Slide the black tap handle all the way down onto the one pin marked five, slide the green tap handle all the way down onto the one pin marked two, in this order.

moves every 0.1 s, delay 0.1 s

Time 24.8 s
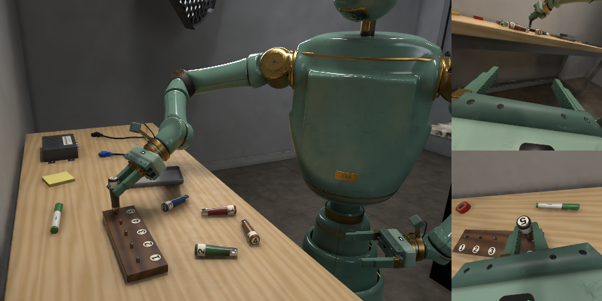C518 R432593451437552442433501574023e463541552 L580629452400507501502504600110e688593491

R500505500
R500504500
R500504501
hold
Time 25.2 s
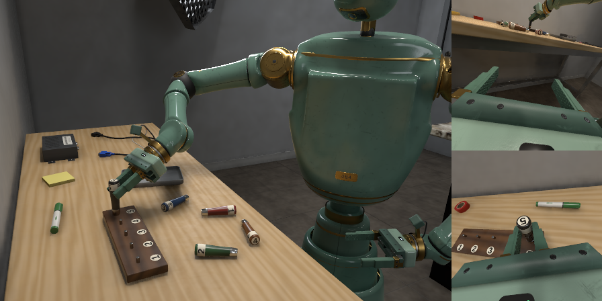C518 R432594451436551442433501574023e464542552 L580629452400507501502504600110e687593491

hold
R500502500501500499523
R500500500
hold
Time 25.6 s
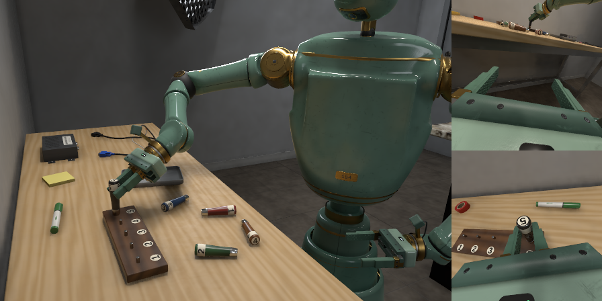C518 R432595451437552442433501574043e464542551 L580629452400507501502504600110e687593491

R500498501
hold
hold
hold
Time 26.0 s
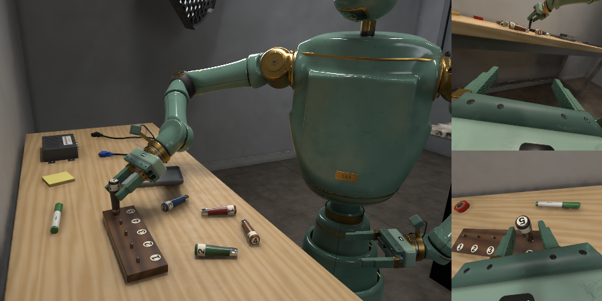C518 R432594451437552442433501574046e463542552 L580629452400507501502504600110e688593491

hold
hold
R503497503
R507493505
R512489507500500499500
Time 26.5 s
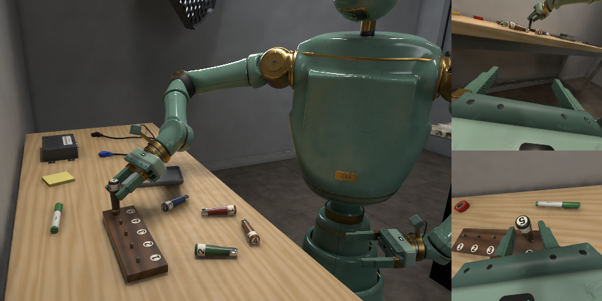C518 R432594452437552442433501574046e463541552 L580629452400507501502504600110e688593491

R516486508501500497500
R519484505501501493500
R520484500501502489500
R519487492502503485500
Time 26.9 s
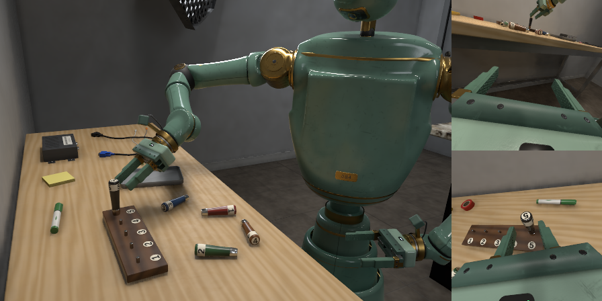C518 R438588455439555443433504575046e463536555 L580629452400507501502504600110e687593491

R518489487503503483500
R519492484503503482500
R519493484503504482500
R518494484504505481500
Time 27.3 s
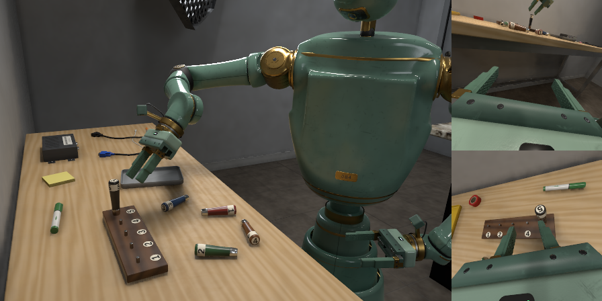C518 R447583449454572449440517578046e462539548 L580629452400507501502504600110e687593491

R518496484504505481500
R519498483504504482500
R520499484505505482500
R520501484505505482500
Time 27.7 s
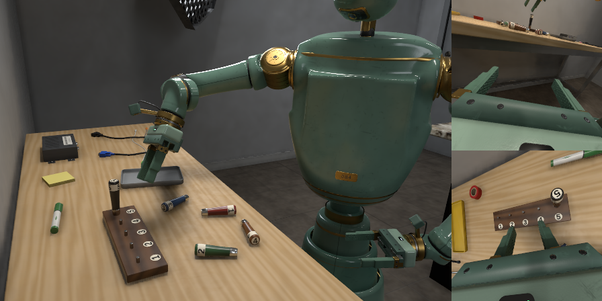C518 R454582443469584456450526583046e462544539 L580629452400507501502504600110e687593491

R519502484506505483500
R518504485506506483500
R519505485506506483500
R519506485506506483500
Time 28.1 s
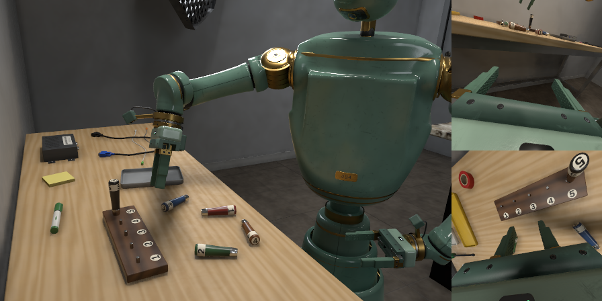C518 R463583437489593466464529589046e463547526 L580629452400507501501504600110e688593491

R519508485507506484500
R519509484508506484500
R519511484508506484500
R519512485508506484500
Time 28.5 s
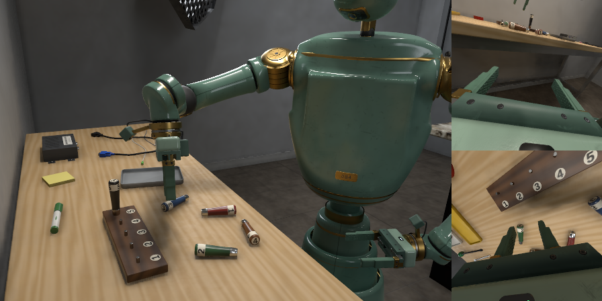C518 R472587429513597478481524595046e467549511 L580629452400507501501504600110e687593491

R519513485508506484500
R519515485509506485500
R518516486509506486500
R517515487508506487500
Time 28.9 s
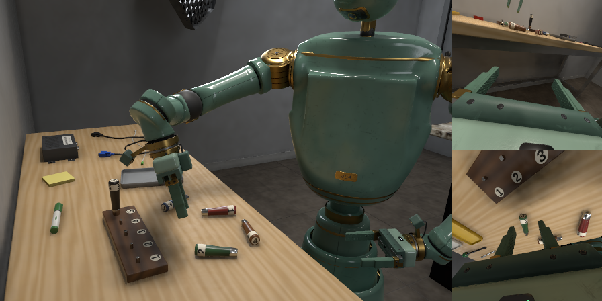C518 R479592423531594487493515599046e471550502 L580629452400507501502504600110e687593491

R514513489507504489500
R510509492505503492500
R507506495503502495500
hold
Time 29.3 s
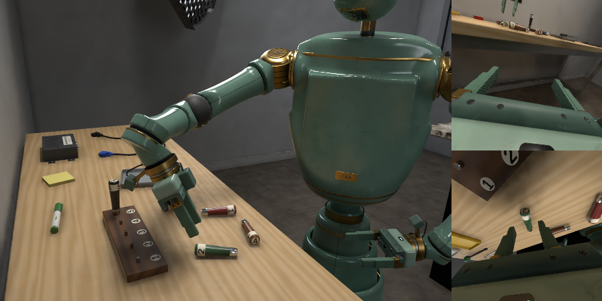C518 R485598419545589495501505600046e478551492 L580629452400507501502504600110e688593491

hold
hold
hold
R501504500500500500490
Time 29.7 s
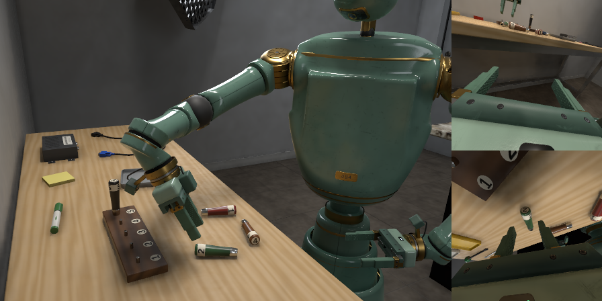C518 R486598418547588496502504600046e478551491 L580629452400507501502504600110e688593491

R503510500
R506518500500500501500
R507523501
R507523500
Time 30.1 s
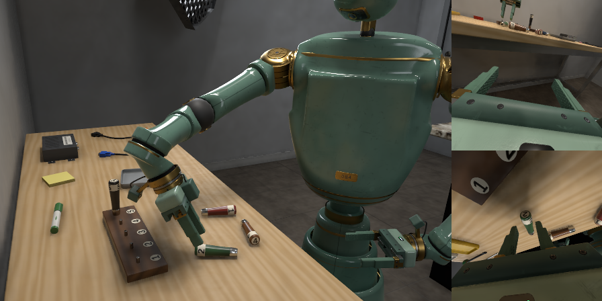C518 R488604418546589496502503600036e479553491 L580629452400507501502504600110e688593491

R505519500
R503512500
R502506500
hold
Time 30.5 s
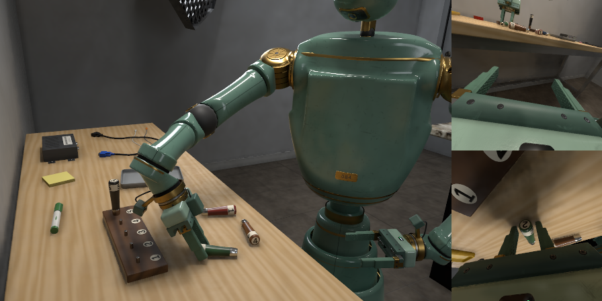C518 R489611418546589496502504600036e482557491 L580629452400507501502504600110e688593491

hold
R500500500500499500482
hold
hold
hold
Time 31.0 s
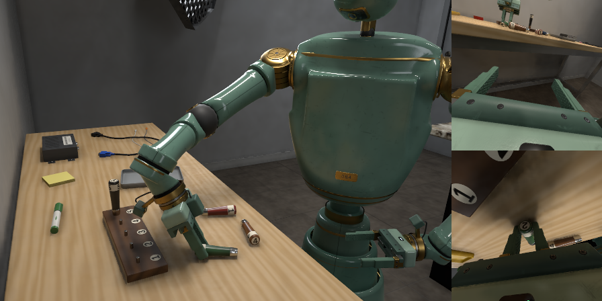C518 R489611418546589496501503600024e482557490 L580629452400507501502504600110e688593491

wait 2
R500495501500501501500
R500489501500501503500
R497483500501500505500
R494478500502500508500
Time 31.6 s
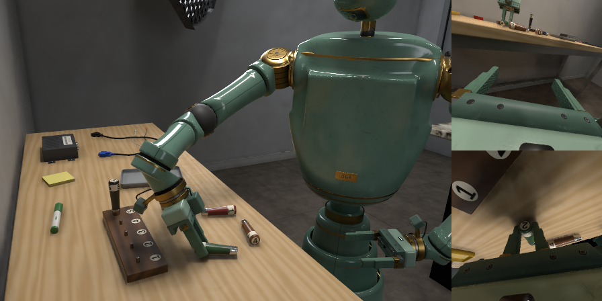C518 R489609418544590496502504600024e481556491 L580629452400507501502504600110e688593491

R491477500502501512500
R487478500502501515500
R484481500503501517500
R483484500504502519500
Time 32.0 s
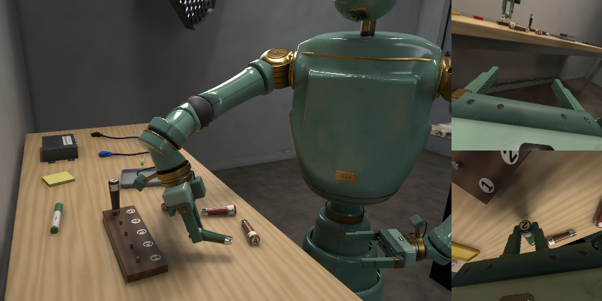C518 R485600418529596498503502600024e478551491 L580629452400507501502504600110e687593491

R482486500503502519500
R482487500503501519500
R482488500503501520500
R482488499502501520500
